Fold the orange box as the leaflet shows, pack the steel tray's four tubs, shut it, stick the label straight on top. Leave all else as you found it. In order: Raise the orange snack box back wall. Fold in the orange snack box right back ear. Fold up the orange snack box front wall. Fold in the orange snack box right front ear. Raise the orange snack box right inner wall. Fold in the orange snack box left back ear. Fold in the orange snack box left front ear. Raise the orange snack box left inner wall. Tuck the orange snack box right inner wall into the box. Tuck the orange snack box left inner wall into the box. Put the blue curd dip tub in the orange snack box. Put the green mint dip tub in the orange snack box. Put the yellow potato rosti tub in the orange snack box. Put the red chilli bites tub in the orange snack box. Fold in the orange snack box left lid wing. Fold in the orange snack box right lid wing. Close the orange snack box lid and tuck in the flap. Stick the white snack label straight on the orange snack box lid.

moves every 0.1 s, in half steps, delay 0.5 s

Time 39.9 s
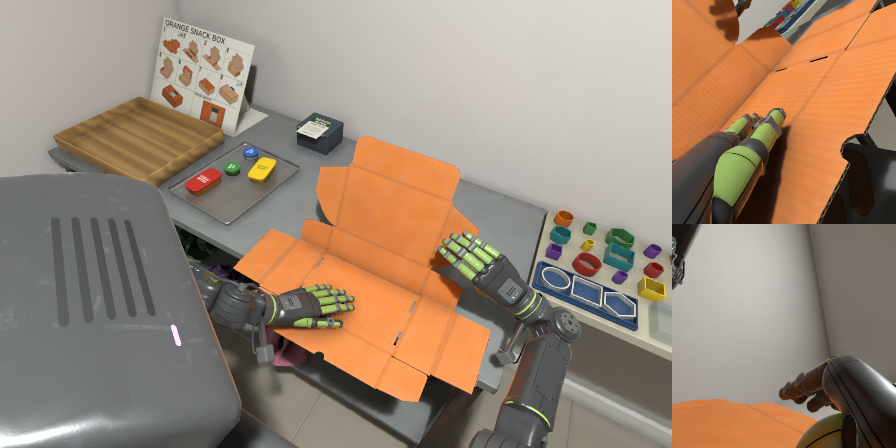C545 R569647370445516582441423476079t515501626i521592628m504597625r487596622l472602604e568656281 L497695354523597509413525457030t556396574i526357596m505346601r482355598l460377586e395641370

Rl500499501 Lm497518517
Li500501502r499504504
Rt500506501m500498500
Rt500500499i501507498m500499500 Li500500501m497519517r500504504
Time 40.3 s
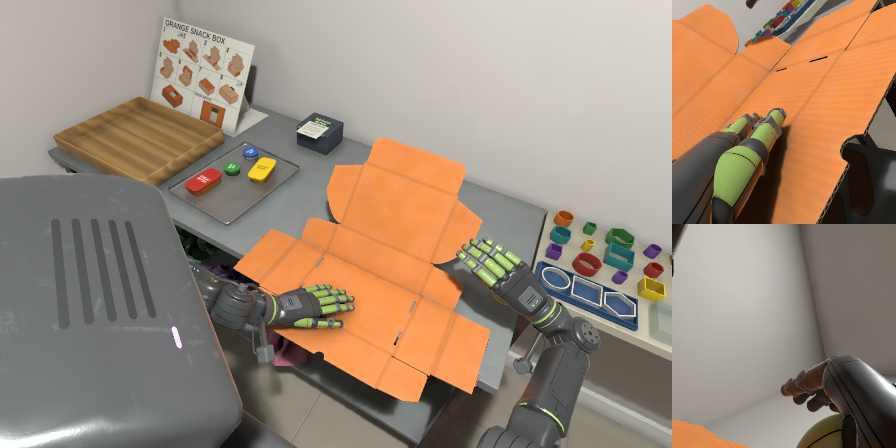C545 R575647368446516583443421478083t515498625i521596627m504596625r487596622l472599605e570653281 L497695354523597510413525457030t556396574i526357596m505346601r482355598l460377586e395641370

R501502503t500499500i501504498
R503502504i500504498m500501500
R503502504 Lm497520517
Ri500504498 Li500501501
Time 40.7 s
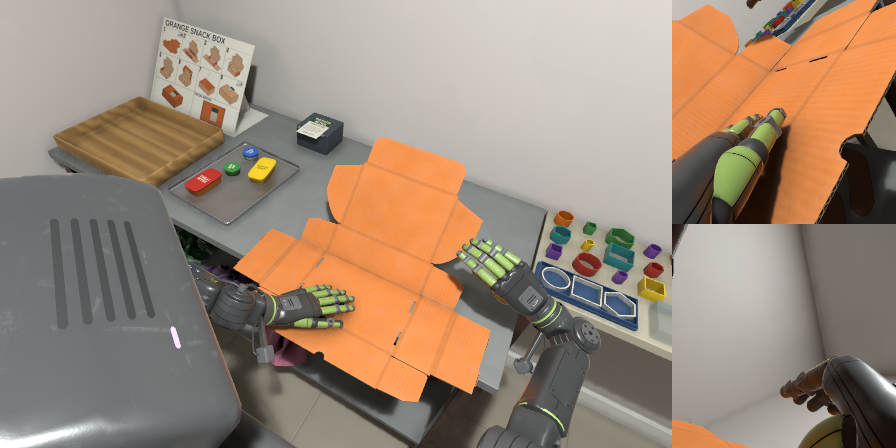C545 R575647368446516583443421478083t515498625i520595627m504596625r487596622l473596607e570653281 L497695354523597510413525457030t556396574i527356596m504346601r482355597l460377586e395642370

Li500501500m497520517
Rt500504501i500506499m500499500 Li500501501
Rt501519501i500498500m500495500 Lm497520518
Rt501532499i500490502m500491500 Li500499499
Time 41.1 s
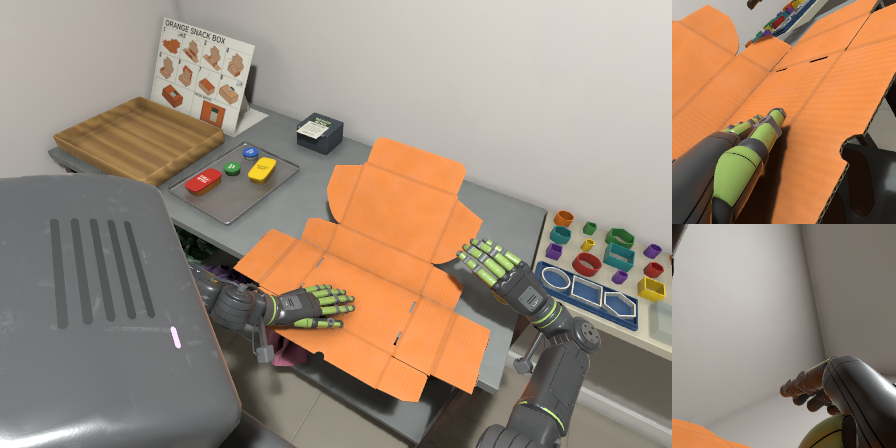C545 R576647368446516583443421478083t515498625i521595627m504596625r487596622l473596607e570652281 L498695354523597510413525457030t556396574i527356597m504346601r482355597l460377586e395642370

Rt500494499i500504499m500502500
R503500504i500503498m500505500 Li500500498
Ri500506498 Li500500498m497520518
Ri500500499 Li500500498
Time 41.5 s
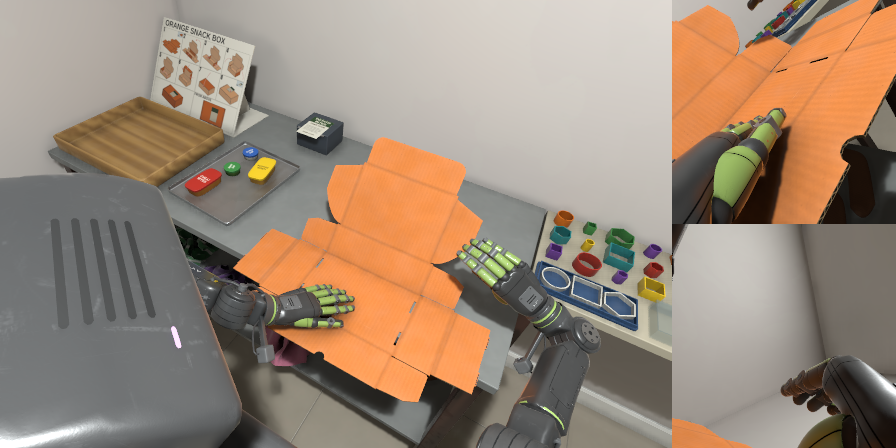C545 R576647368446516583443421478082t515500625i521598627m504595625r487596622l473596607e570652281 L498695354523597510413525457029t556396574i527357598m504347602r482356598l460377586e395642370

Rt500503500i500501500m500499500 Li500500498r500503503
Rt500517501i500494501m500495500 Li500499497
R499502493494500495500t500499500i500501500m500501500 Li500498496
R492502474481496480500t500494499i500500499 Li500497495r501503504
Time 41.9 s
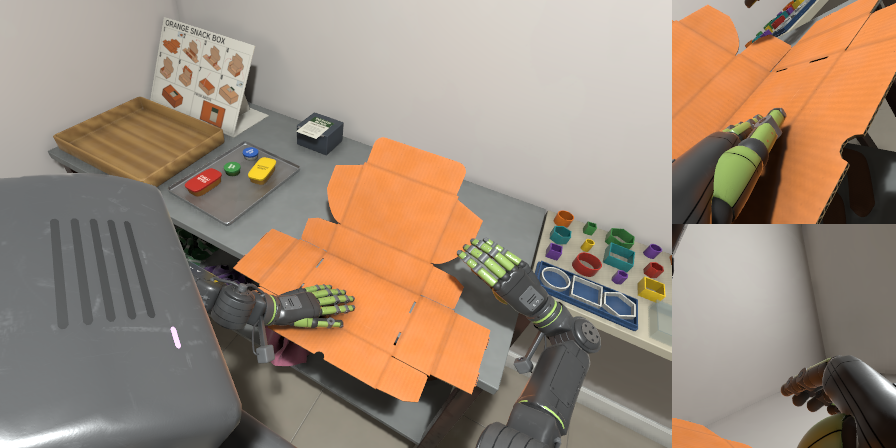C545 R576647368446516583443421478079t515502625i521596626m504595626r487596622l473596607e570652282 L498695354523597510413525457030t556396574i527356597m504346601r482355597l460377586e395642370

R486502458469492468500t500489499r500501500 Li500497494m497521518
R482504454464492463500t500495499 Li500497493
R481506456465492462500i500501500m500501500r500501500l500502499 Li501496493
R483506461465492462500 Li500500499
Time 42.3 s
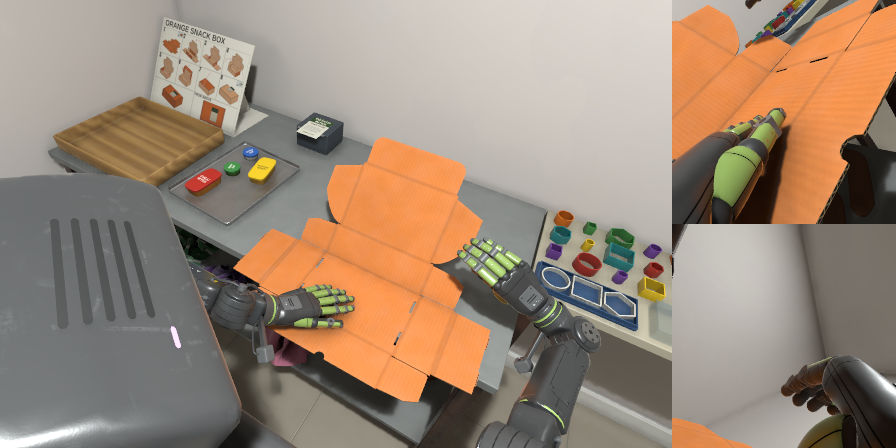C545 R576647368446517583442421478072t515507626i521595627m504593625r487596622l473596607e570652282 L498695354523597510413525457030t556396574i527357597m504346601r482356597l460377586e395642370

R488508474467492467500e526466477 Li500502504
R494516493474494475500e518468500 Li500503504
R506526516483494483500 Li500503504
R520538547 Lm497522518
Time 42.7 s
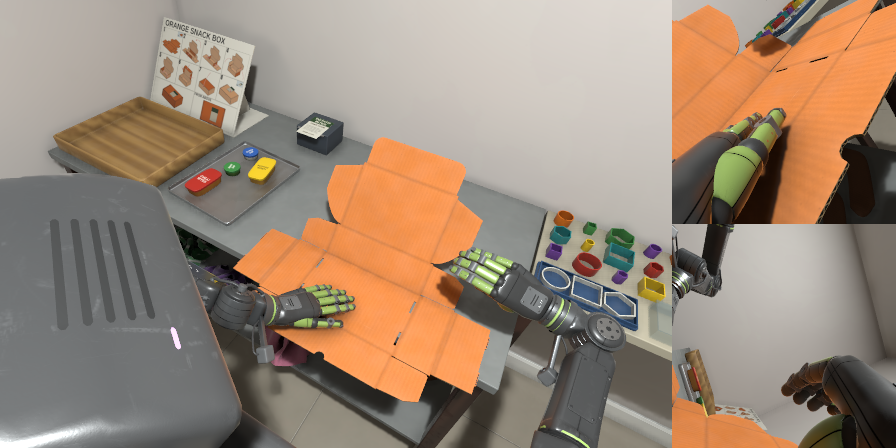C545 R573649360449543575428431490084t515497625i521596625m504597625r487597622l473596607e575652270 L497695354523597510413525457031t556396574i527354594m504346601r482355598l460377586e395642370

R526542567 Lr500503503
R524540566
R519536559 Lm497522519
R505536551
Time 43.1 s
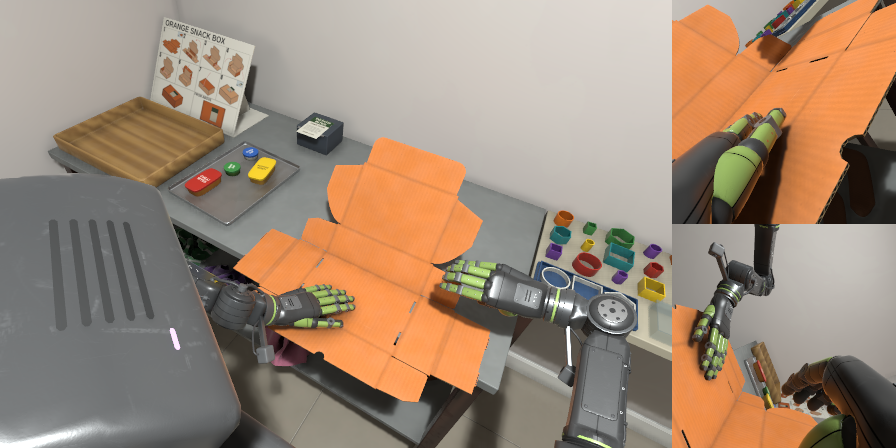C545 R571653354461571558413451501086t515497624i521597626m504597625r487597622l473596607e581646265 L497695354523597510413525457030t556396574i527356595m504346601r482355598l460377586e395642370

R483538541
R467540533
R461538526498502499500
R465520508499504502500t500503501i500499500m500499500r500499500l499501500
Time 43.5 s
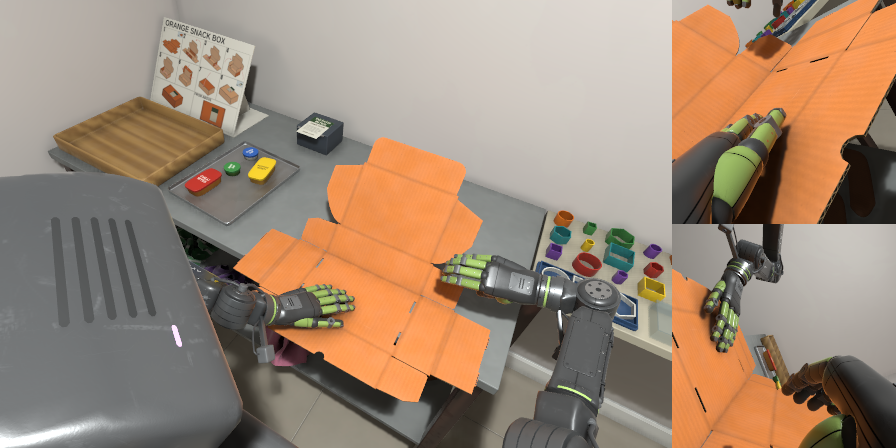C545 R576661365461573556412452500086t515497624i521597626m504597625r487597622l473596607e577641281 L498695354523597510413525457029t556396574i527356596m505347601r482355598l460377586e395642370

R473496483501508503500t500510501i500496501m500498500
R475478464500510504500t501519501i500491501m500495500r500495500l500497501e527554413
R467476458499512506500t502531499i500485501m500492500l500497501e522548411 Li499501501
R459478461500514509500t502528498i500486501m500493500e513542416 Lm496523520
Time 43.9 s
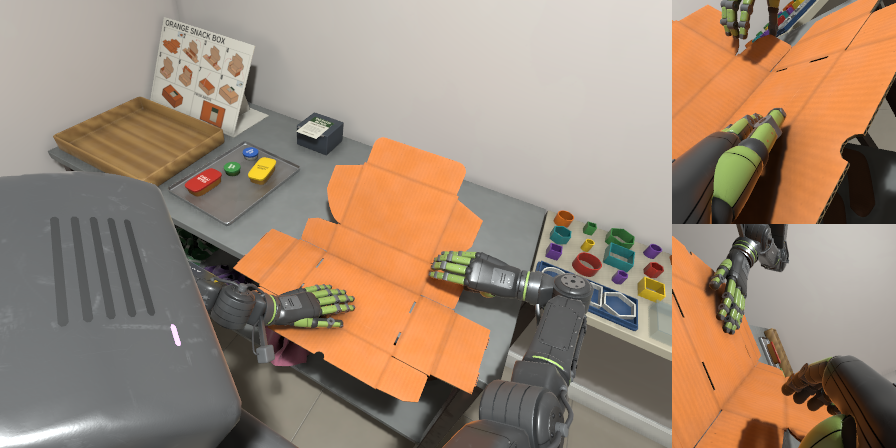C545 R572670375461573556412453501086t515497624i521597626m504597625r487597622l473596607e571638292 L498695354523597510413525457030t556396574i527356596m505346601r482355597l460377586e395642370

R451482468502514510500t501518498i500492500e505538423
R443486476502514510500t499479499i500506498m500499500r500497500l500496502
R440492487500512509500t499470499
R440494501499510506500t500476499i500502499m500495500r500492500l500493501
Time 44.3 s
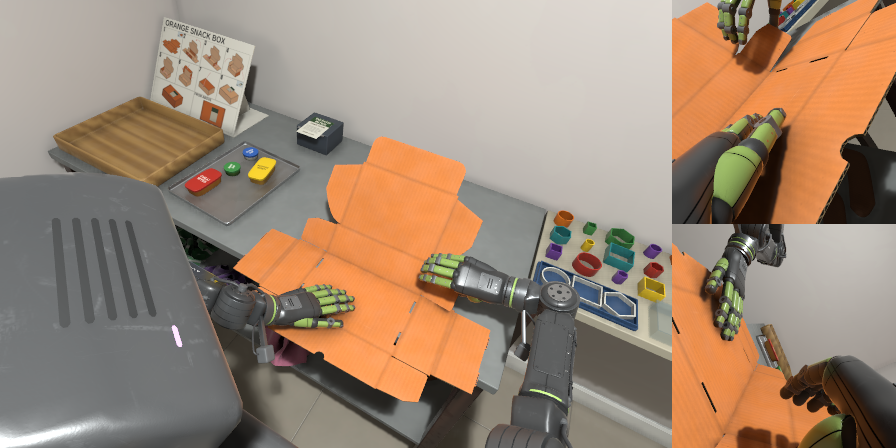C545 R566669370463573558413451506068t515509625i521590627m504594625r487594622l472595607e573648281 L498695354523597510413525457030t556396574i527356596m505346601r482355597l460377586e395642370

R443498518500508504500t501484498i500502500m499500500r500498500l501500500
R445500532500504504500t501493499m500501500l500502499
R457502546t501497499 Li500500501
R473502545t501502501i500499500m500499500r500494500l500494500
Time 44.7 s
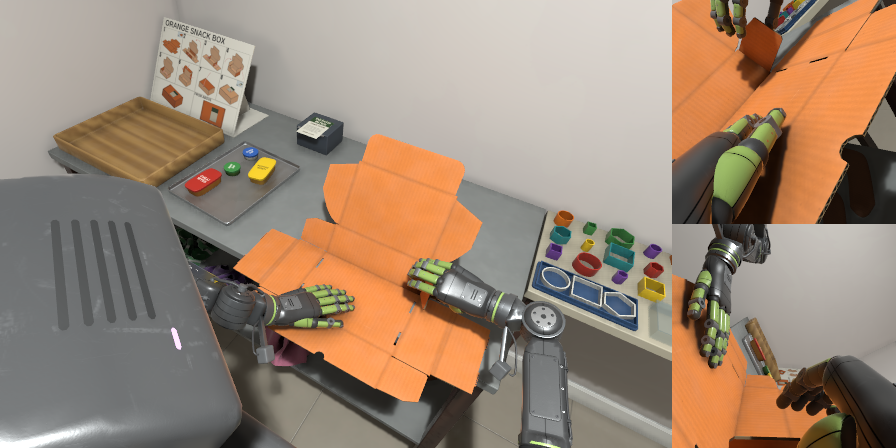C545 R554666364465570562418445515055t515516625i521584626m504588625r487591622l472592608e574656264 L498695354523597510413525457029t556396574i526357597m504346602r482355597l460377586e395642370

R508500502t500513502i500495500m500497499l500493501
R538494456t500514503r500499500l500500501e521492455 Li501501501m497524520
R551488433t500513502i500496500m500497500l500503500 Lr500502503
R551482433t500507500i500497500m500497500r500497500l500496500 Li501500500
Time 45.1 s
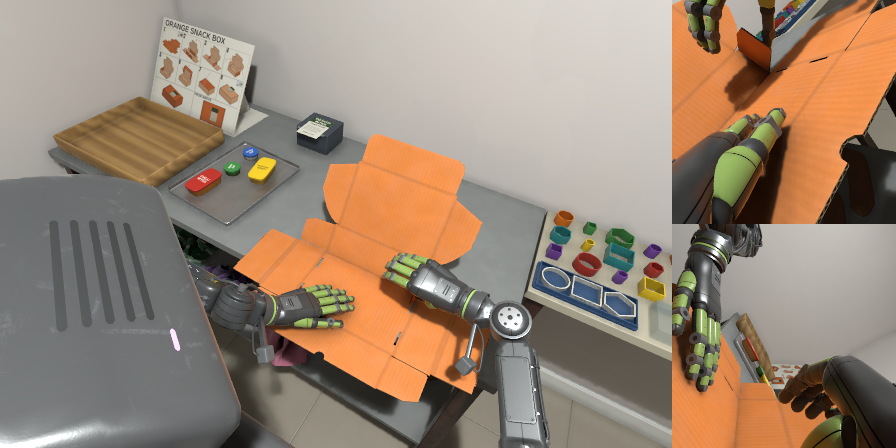C545 R542665368466569564420443519079t515494623i521587625m504588625r487588622l473590609e572660263 L498695354523597510413525457030t556396574i526357597m504346602r482355597l460377586e395642370

R543476436500500500500t500505500r500501500l500499500 Li501500499
R538468438t500505499i500498500l500502499 Lr501503504
R531460437t500498499i500504500m500503500 Li500501500r501504504
R522458444 Lr501505505
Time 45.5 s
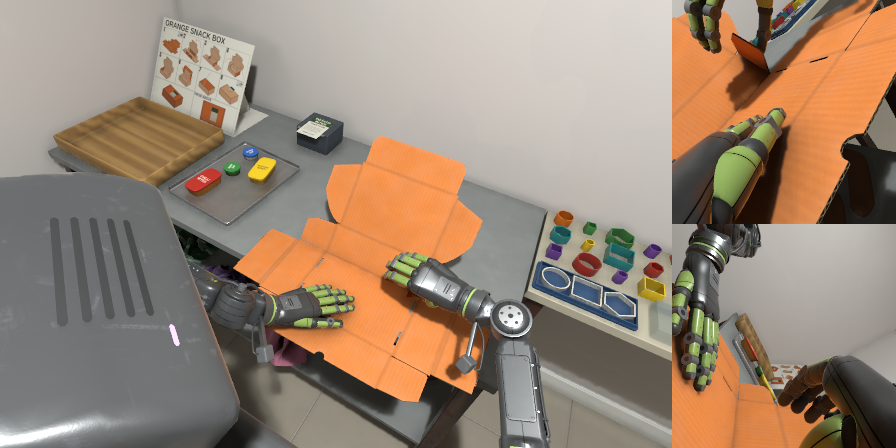C545 R545664365466569564420443519064t515505625i521583625m504585625r487584622l472587610e572660263 L497695354523597510413525457030t556396574i527356597m504346602r482355597l460377586e395642370

R511472467t500496500 Lr501506506
Lr500501501
Lr500501500
Lr500500499
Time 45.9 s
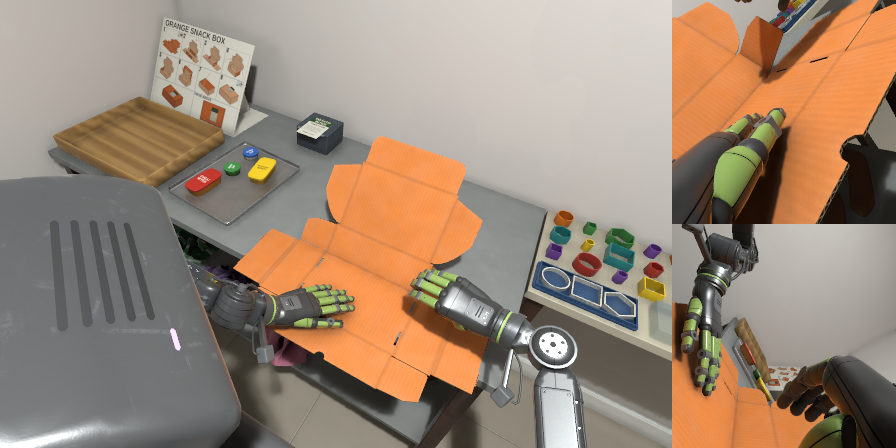C545 R554658351466569564420443519055t515512625i521581625m504583625r487585622l472587609e577657250 L497695354523597510413525457030t556396574i528356596m504346602r482355598l460377586e395642370

Lr500501499
Lm497522518
R503500504 Lr500501499
Re503494499 Lr500502501
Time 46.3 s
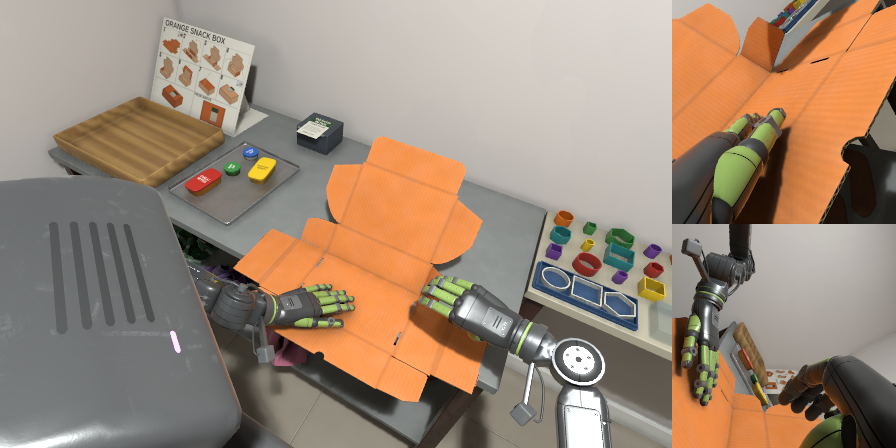C545 R556654344466569564420443519062t515508624i521585625m504586625r487586622l473588609e579654242 L498695354523597510413525457029t556396574i527357597m504347603r483357600l460377586e395642370

Lr500501500
Lr500502501
R500502504
Rt500501500i500499500m500499501r500499500l500499500 Li499501501
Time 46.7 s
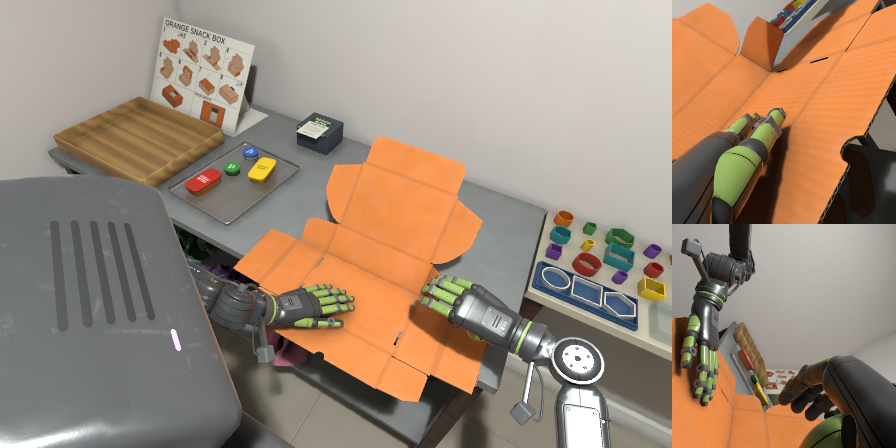C545 R556654344466569564420443519062t515508625i521585625m504586625r487586622l473588609e579654243 L498695354523597510413525457029t556396574i527357597m504347602r482356598l460377586e395642370

R497498488500508509500t500504500i500498500m500499500r500498500l500498500 L498514508r500500501
R490496464498522523500t501513499i500494500m500497500r500496500l500497500 L507492512i499501502r500501502
R485498447496530533500t500506500i500497500m500498500l500497500 L513470515490500517500i500499500r500502503
R481498441497532536500t501519497i500489499m500493499r500495500l500496500e474496391 L511456514492506516500m496519514r500501502
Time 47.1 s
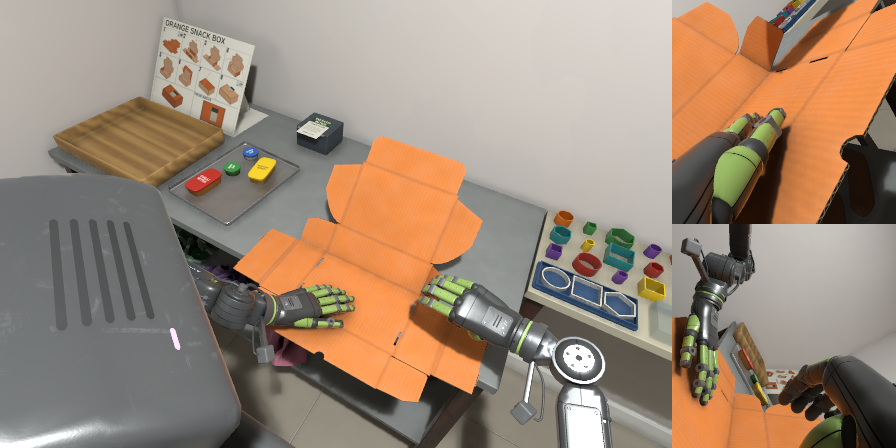C545 R556654344466569564420443519062t515508625i521585625m504586625r487586622l473588609e579653243 L498695354523597510413525457029t556396574i527357596m504346602r482356597l460377586e395642370

R480500444497532536500t499498500i500498500m500495500 L508456521494518517500m497515510r500500501
R474502448497532536500t500505500i500496500m500498500l500497500 L509462533496534518500m498507504r500499500
R460512448500530533500t499492501i500502500m500499501 L513466539499544517500m501493495r500498499
R447526449505530527500 L513468539500548515500m503482487r500498498e523416517
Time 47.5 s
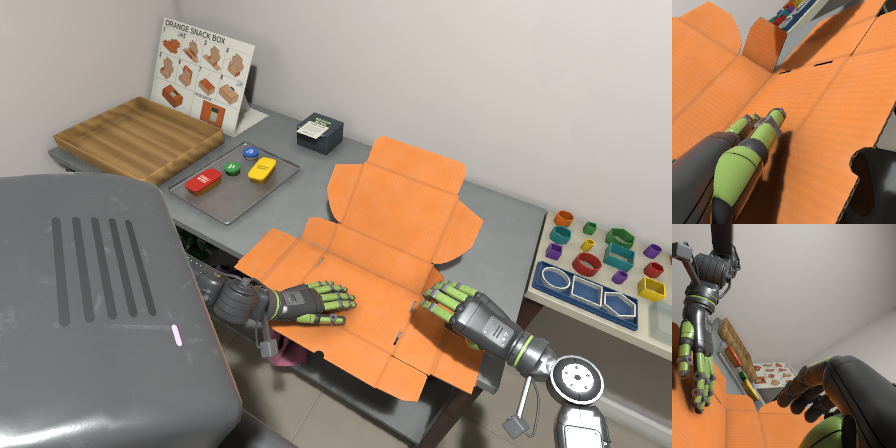C545 R555653341466567566427437525056t515513624i521582625m504584625r487584622l473585609e578654236 L498693355522597509413523456027t556396574i526358597m505351607r482357598l460377586e396640371

R435540450510530522500 L515468540500548513500m503483487
R423552453514528518500m500499500e345562439 L515468540500546513500
R412558457517526517500e314558453 L515470538500548513500m501492492
R409560460517526517500e290540468 L514470537500548513500m500494494
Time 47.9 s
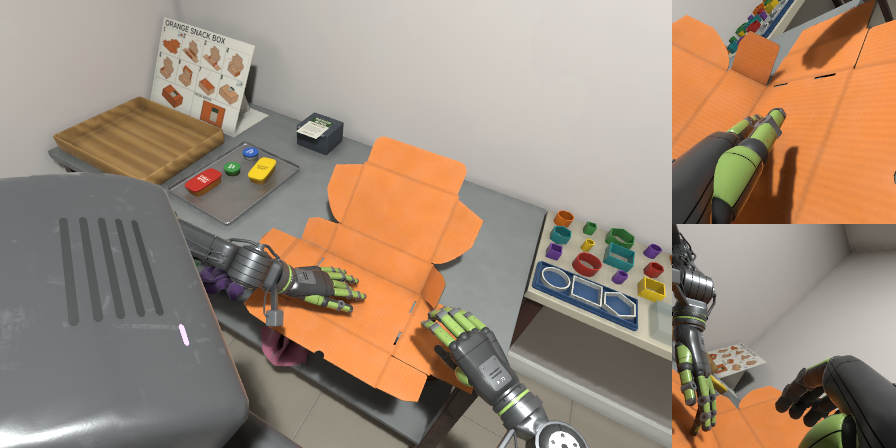C545 R551653330465559573455421542043t515520624i521576625m504579625r487579622l473581609e570654213 L501685360512599504406513469017t556396574i527356597m501371621r483357599l460377586e400628376

R431542472512520512500 L514470537500548513500
R467520489 L514472537500550513500
L512480526500538509500
L508490511
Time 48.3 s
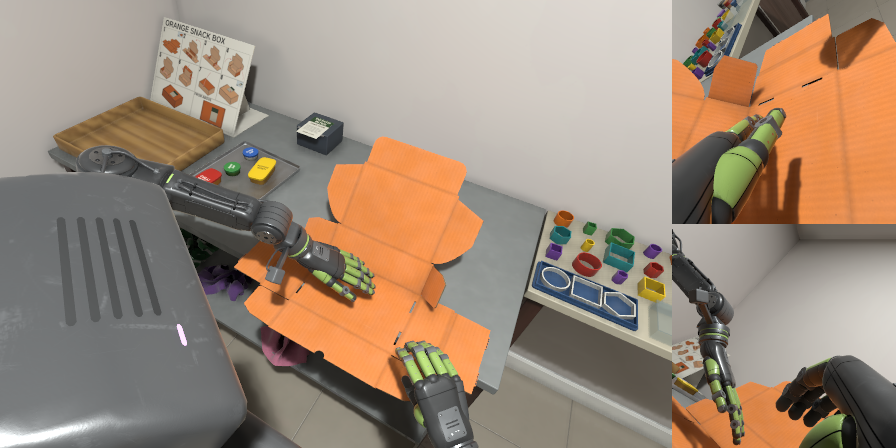C545 R535662318474545585482411542047t515516624i521577625m504578625r487579622l473580609e543665197 L504678370501600502400501509027t556396574i527356597m504352607r482355597l460377586e405612379

L502498501499504502500
hold
hold
hold
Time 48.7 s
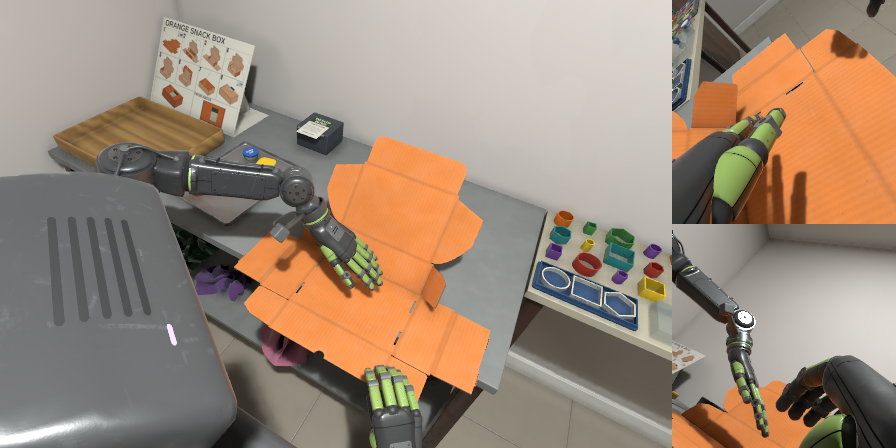C545 R524668314482537591493407537047t515516624i521577625m504578625r487579622l473580609e510670193 L507672378493600504410492543029t556396574i527356597m504347602r482355597l460377586e416611380

L500498500
R499498497
hold
R497496496 L500498500
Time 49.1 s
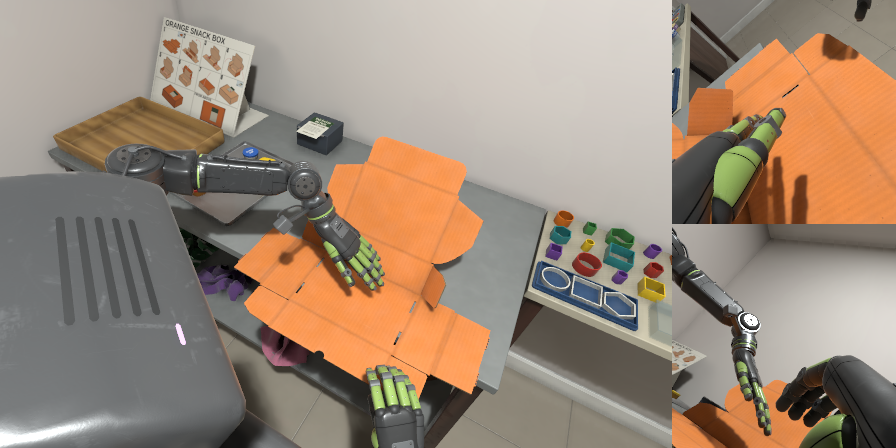C545 R525669314481538591493407537047t515516624i521577625m504578625r487579622l473580609e511670193 L508671378492600504412491547029t556396574i527356597m504347602r482355597l460377586e418611380

hold
hold
R500500500
Lt504503502i500502503m500501501
Lt519522513i498511511m500508507r500502503
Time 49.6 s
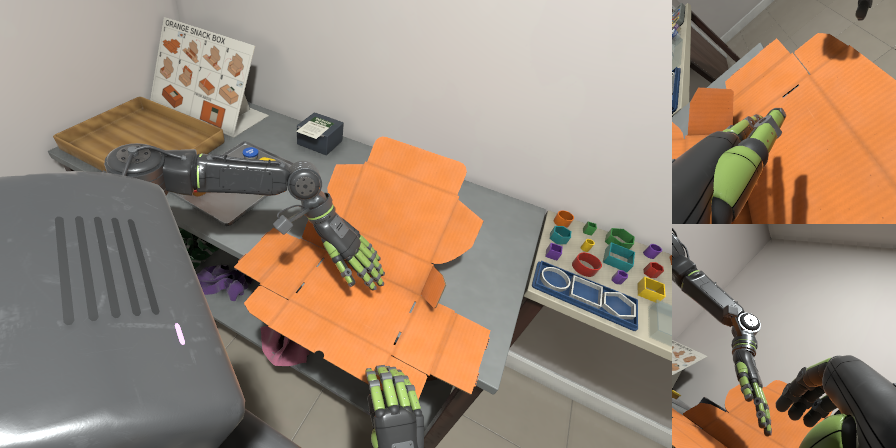C545 R524668314481538591493407537047t515516624i521577625m504578625r487579622l473580609e511670193 L508671378492600504412491546029t556396574i527356597m504347602r482355597l460377586e418611380

Lt520551532i496521519m500523517r502511511l502503504
Lt496577544i495529521m500536520r504523518l505507509
Lt452590538m500532514r504531519l509514513
Lt446567520i498518509m500521507r503518510l509515512
Lt457539503m500512502r502515506l506509507
Lt481517497r501508503l503503502
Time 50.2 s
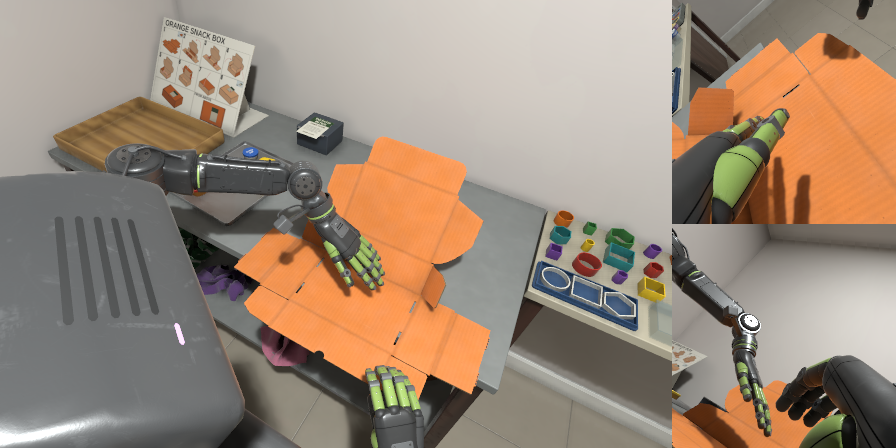C545 R524668314481538591493407537047t515516624i521577625m504578625r487579622l473580609e511669193 L508671378492600504412491546032t562401578i526360601m504349604r482356598l460377586e418611380

Lt491505499i500503501m500505500r500508502l501500501
L502512501498500495500t496488500i500512501m500513500r500514501l501508504
L504534500494502484500t498489501i500515501r500513500
L504542502494502484500t499495500m500512500r500512500
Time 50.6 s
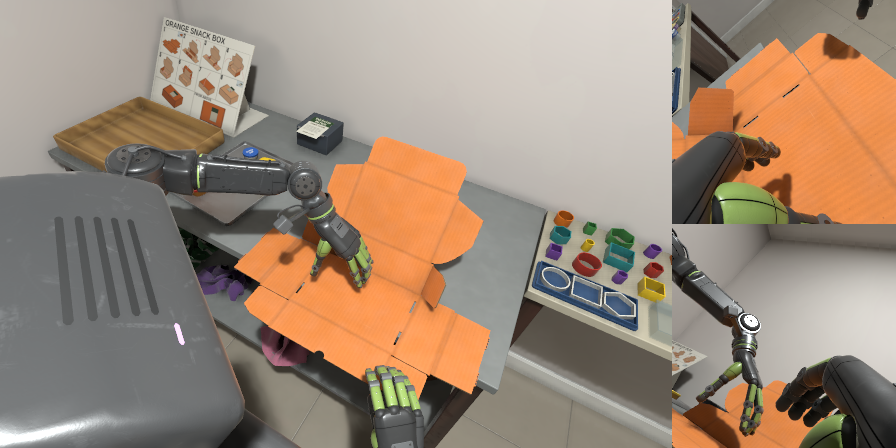C545 R524668314481538591493407537047t515516624i521577625m504578625r487579622l473580609e511669193 L508671378492600504412491546092t536495626i521389622m504387624r487385619l469393600e418611380

L502536501t500496500m500505500r500505500l500503501
L503526499t500495500m500501500r500503500
L501526498t501484500i500507500m500502500
L501520498t500496500i500503500e504502500
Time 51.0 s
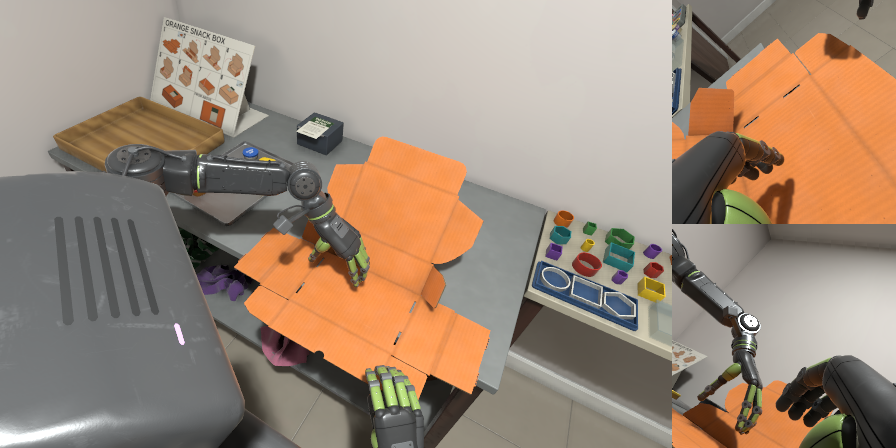C545 R524668314481538591493407537047t515516624i521577625m504578625r487579622l473580609e511669193 L508672378493600503412492547094t516507624i521398625m504397625r488397622l472398604e418612380

Lt500503500i500498500m500501500e500496500
L498506499t499505500m499501500
Li500495500
Lt500505499
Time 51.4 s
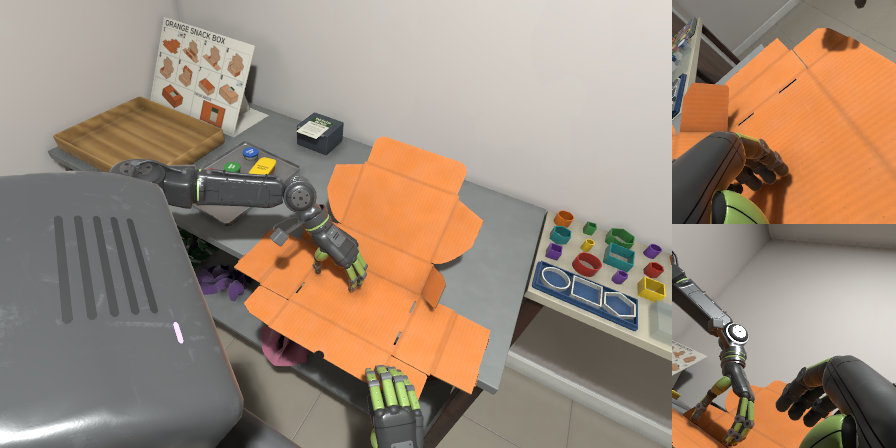C545 R524668314481538591493407537047t515516624i521577625m504578625r487579622l473580609e511669193 L509680379500600500412500547074t515498625i521409625m504408625r488408622l473410609e417619379

R496524503 L497512501i499500500
R490560507 L497522501t500504499i500501500
R490574517500502500500 L495526502m500499501
R492564527e484526534 L495526502
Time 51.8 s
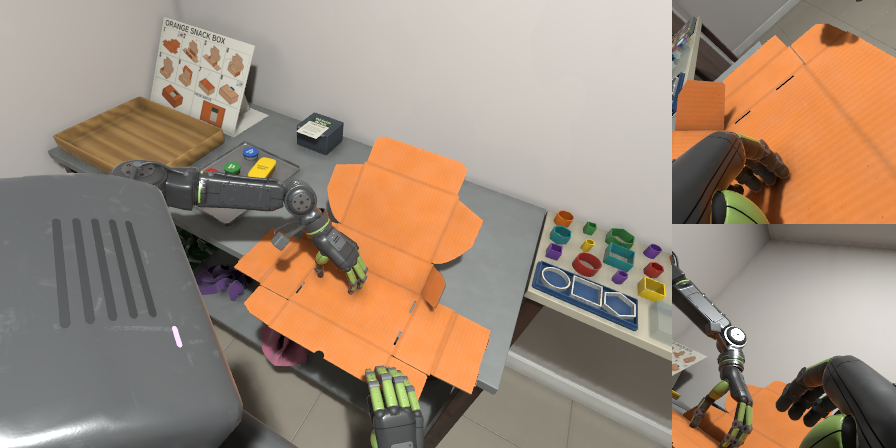C545 R524668314481537591493407537047t515516624i521577625m504578625r487579622l473580609e511670193 L510682378500600501412500547069t515494625i521410625m504409625r488409621l473411609e417619379

R498538543 Lt500501501m500498501
R502512556
R505486555 Lm500497501
R504466544
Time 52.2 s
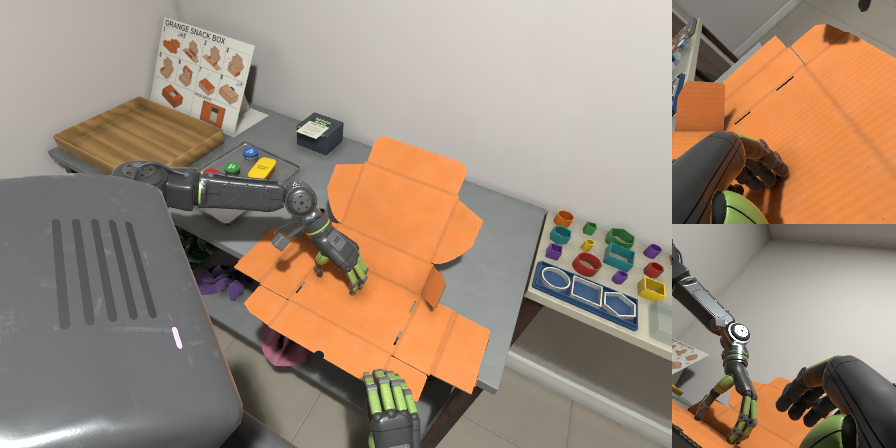C545 R524674314481537591493407537047t515516624i521577625m504578625r487579622l473580609e508671195 L510682378501600501412501547073t515498624i521409625m504411625r488409621l473411609e417619379

R504450530 Lt500500501
R508442521e551498499 Li500499500m499496501
R512440526e564498505
R521442536t500504500e574502521 Lt500501500i500501500m500498501
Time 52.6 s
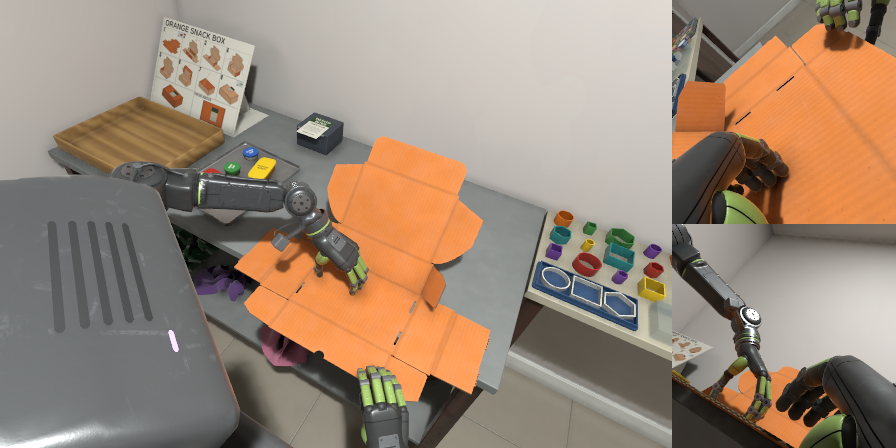C545 R523683321482537591493407536047t515516624i521577625m504578625r487579622l473580609e507677203 L510682378501600501412501547073t515499624i521410625m504411625r488409621l473411609e417620379

R526452548t500509500e576506535 Lt500494500i500505500m500501500
R528466557t499512500e574508550 Lt500486500i500509500m501503500
R530482563t498513500e560510557 Lt501479499i500512500m501504500
R532498564t498514500e540514561 Lt501481500i500509501
